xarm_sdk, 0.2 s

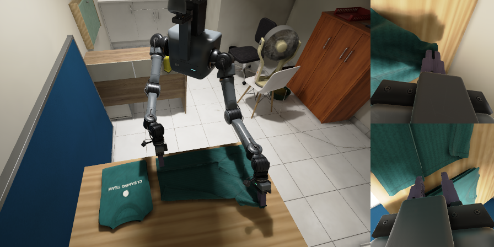R 641 151 878, 38 32 -87, 65 57 50, 36. L 572 735 885, 49 42 -77, 58 50 64, 3. Base. Camera 1042 537 1838, -58 -33 -75, -50 87 1
right.set_servo_cartesian([640.7, 151.2, 878.0, 150.2, 0.3, 131.2])
right.set_gripper_position(321)
left.set_servo_cartesian([572.2, 734.7, 884.6, 139.9, 0.0, 131.0])
left.set_gripper_position(31)
base.move(0.0, 0.0, 0.0)

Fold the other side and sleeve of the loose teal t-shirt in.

right.set_servo_cartesian([640.5, 151.1, 877.9, 150.2, 0.3, 131.2])
left.set_servo_cartesian([580.9, 738.6, 883.2, 136.8, 0.2, 131.0])
left.set_gripper_position(37)
base.move(0.0, 0.1, 0.0)
